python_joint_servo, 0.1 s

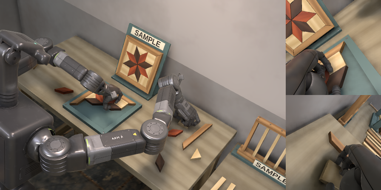R joints 98 34 -88 63 -128 99 -74, 663 -362 6, 3 1 -100, 19 -98 0, 27, tips 16 18 107, 16 76 108, 6 44 74, -10 40 66, -21 39 59. L joints 100 9 -88 103 52 -92 94, 499 -73 26, 0 -5 -100, -100 -1 0, 19, tips 17 -23 107, 18 -69 108, 6 -45 63, -11 -43 56, -22 -41 51. Torso joints 166. Base. Camera -311 -770 1074, 62 41 -67, 63 -77 10
right.servo_j([1.719, 0.601, -1.528, 1.107, -2.237, 1.731, -1.293])
right.gripper.move(0.027)
right.move_thumb(0.016, 0.018, 0.107)
right.move_index(0.016, 0.076, 0.108)
right.move_middle(0.006, 0.044, 0.074)
right.move_ring(-0.010, 0.040, 0.066)
right.move_little(-0.021, 0.039, 0.059)
left.servo_j([1.747, 0.159, -1.537, 1.798, 0.910, -1.604, 1.649])
left.gripper.move(0.019)
left.move_thumb(0.017, -0.023, 0.107)
left.move_index(0.018, -0.069, 0.108)
left.move_middle(0.006, -0.045, 0.063)
left.move_ring(-0.011, -0.043, 0.056)
left.move_little(-0.022, -0.041, 0.051)
torso.move(0.166)
base.move(0.000, 0.000, 0.000)

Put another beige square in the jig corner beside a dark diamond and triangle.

right.servo_j([1.718, 0.605, -1.528, 1.113, -2.237, 1.732, -1.291])
right.gripper.move(0.012)
right.move_thumb(0.016, 0.022, 0.106)
right.move_index(0.017, 0.073, 0.106)
right.move_middle(0.006, 0.044, 0.072)
right.move_ring(-0.010, 0.040, 0.063)
right.move_little(-0.021, 0.039, 0.057)
left.servo_j([1.762, 0.160, -1.520, 1.799, 0.929, -1.617, 1.639])
left.gripper.move(0.025)
left.move_thumb(0.017, -0.020, 0.107)
left.move_index(0.017, -0.075, 0.108)
left.move_middle(0.006, -0.044, 0.069)
left.move_ring(-0.011, -0.042, 0.060)
left.move_little(-0.022, -0.040, 0.054)
